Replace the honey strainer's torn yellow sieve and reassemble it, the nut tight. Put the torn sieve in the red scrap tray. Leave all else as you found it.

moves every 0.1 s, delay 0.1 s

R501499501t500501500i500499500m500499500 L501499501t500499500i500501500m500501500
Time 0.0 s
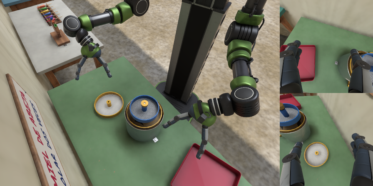C554 R447643380509564423407479471126t500425646i512574647m488574647e497600466 L539643304447569451428494569126t500575645i512426647m488426647e607603402

R505498498501501500500t500509500i500491500m500491500 L505497502500499500500t500491500i500509500m500509500
R512495494503502500500t500512500i500488500m500488500 L511493505500498500500t500488500i500512500m500512500
R525490486507505500500t500511500i500489500m500489500 L523487509499496500500t500489500i500511500m500511500
R538484479512508499500t500510499i500490499m500490499 L535480514498493500500t500489500i500511500m500511500
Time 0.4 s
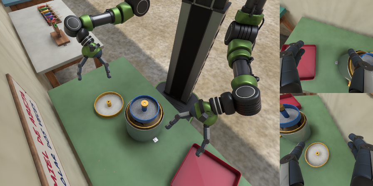C554 R450642378508566425406480472109t500436646i512562647m488562647e499601466 L542641305448569449427494568110t500564646i512437647m488437647e608604404

R551479471517512499500t500511500i500489500m500489500 L547473518497488500500t500489500i500511500m500511500
R560475465522517498500t500511500i500489500m500489500 L556469521497484499500t500489500i500511500m500511500
R565473462524522498500t500512500i500488500m500488500 L561466523496481499500t500489500i500511500m500511500
R567473460525526498500t500511500i500489500m500489500 L562465524496480499500t500489500i500511500m500511500
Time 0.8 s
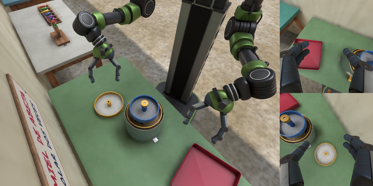C554 R468635367497582442402486485084t500449646i512550647m488550647e506602463 L559631311457567440417497555084t500551646i512450647m488450647e613605419

R567473460524529498500t500511500i500489500m500489500 L559466523496481499500t500489500i500511500m500511500
R566473460523531497500t500511500i500488500m500488500 L555468522497483499500t500489500i500511500m500511500
R566474460520533496500t500512500i500488500m500488500 L545474518497487499500t500489500i500512500m500512500
R566474461517534495500t500511500i500489500m500489500 L534480514498491499500t500488500i500512500m500512500
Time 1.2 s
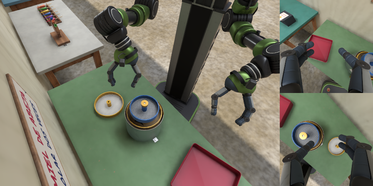C554 R489627354484594470402488516057t500462646i512536647m488536647e510599451 L578621318471565430407499538058t500538646i512463647m488463647e613604434

R567474461514535493500t500510498i500492499m500492499 L522488509t500499500i500501500m500501500
R566474462511534491500t500503500i500497500m500497500 L511493504t500489497i500508498m500508498
R566474462509533489500t500510497i500492498m500492498 Lt500495500i500505500m500505500
R565474462507530488500t500518494i500485496m500485496 Lt500489497i500509498m500509498
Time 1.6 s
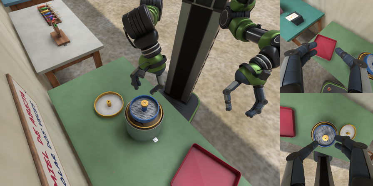C554 R511619341484598491415491551040t500471645i512529646m488529646e516592436 L584618320474564428406500534040t500528645i512471646m488471646e612604437

R562475464505526488500t500499500i500500501m500500501 Lt500479493i500517496m500517496
R557476467503521488500i500505501m500505501 L500499502t500496499i500503499m500503499
R547480473502516490500t500489504i500508502m500508502 Lt500506503i500496502m500496502
R536485480501511493500 Li500492503m500492503
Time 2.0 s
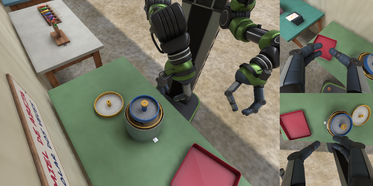C554 R531611330496600500431497572038t500472645i512527646m488527646e521585424 L584618319474564428406500534025t500520643i512478645m488478645e612604437

R522491488500506496500
R510495495499503498500
hold
hold
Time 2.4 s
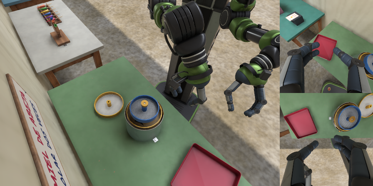C554 R537609326500600500435500576041t500470646i512528646m488528646e523582421 L584618320474564428406500534036t500527646i512474647m488474647e612604438

R500499502
hold
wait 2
R499498503 L500499502
L500498503
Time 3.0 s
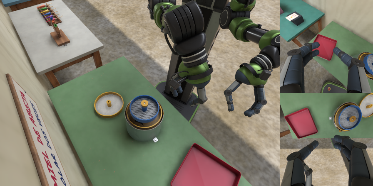C554 R537609326500600500435500576041t500470646i512528646m488528646e523582421 L584618320474564428406500534036t500527646i512474647m488474647e612604437

hold
R500499503
hold
hold
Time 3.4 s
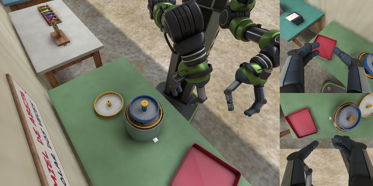C554 R537609327500600500435500576041t500470646i512528646m488528646e523583421 L584617320474564428406500534036t500527646i512474647m488474647e612604438

hold
B500498499
B498489491
L499499502 B495474479
B492460468
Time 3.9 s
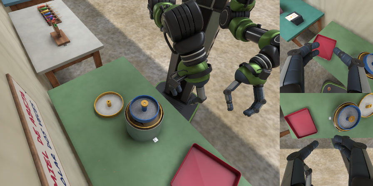C554 R534609328499600500436499577041t500470646i512528646m488528646e519583426 L581618321473565429407500536036t500527646i512474647m488474647e608603440

B491454463
B491458466
B494470477
hold
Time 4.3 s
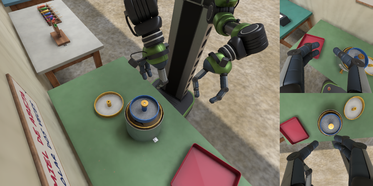C554 R505608349500600499444501583041t500470646i512528646m488528646e503583445 L551617337467564431410501545036t500527646i512474647m488474647e594603450

hold
hold
hold
hold
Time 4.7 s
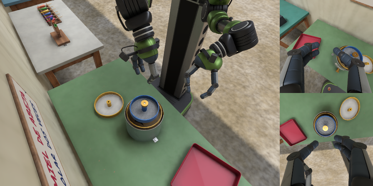C554 R508609347499600500444499583041t500470646i512528646m488528646e504582444 L553618335466565432411500545036t500527646i512474647m488474647e593604450

hold
hold
hold
hold
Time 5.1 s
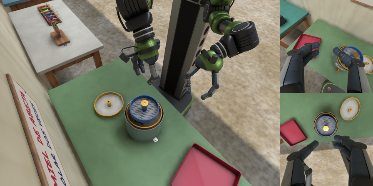C554 R505609350500600499444500583041t500470646i512528646m488528646e503583445 L550617338466564431411501545036t500527646i512474647m488474647e593603450

hold
hold
hold
hold
